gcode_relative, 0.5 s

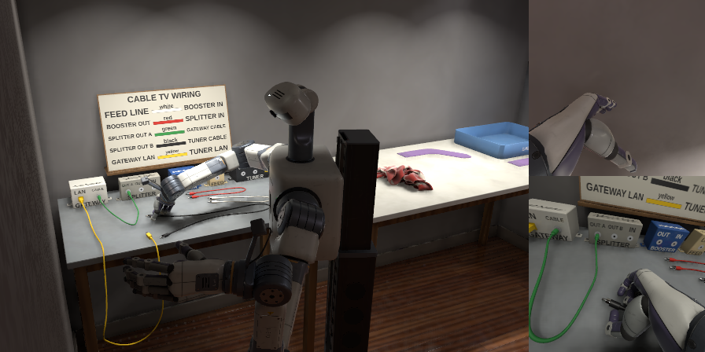R 574 -473 -1, 44 1 -90, 3 -100 0, 16, tips 17 24 106, 18 67 107, 6 43 74, -10 40 66, -21 39 59. L 370 502 385, 75 -66 1, -66 -75 -9, 96, tips 15 12 123, 21 -106 124, 4 -106 125, -13 -107 122, -28 -104 102. Base. Camera 201 1313 849, -4 -93 -36, -100 4 0

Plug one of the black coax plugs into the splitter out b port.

T1 G91 G1 X-0.2 Y7.3 Z-2.2 A0.1 B0.0 C0.0 S9.6
T1 M100 (thumb) 0.6 4.4 -0.2
T1 M100 (index) -0.1 -2.5 -0.3
T1 M100 (middle) 1.0 0.0 -0.1
T1 M100 (ring) 0.1 -0.1 -1.2
T1 M100 (little) -0.3 0.4 -0.1
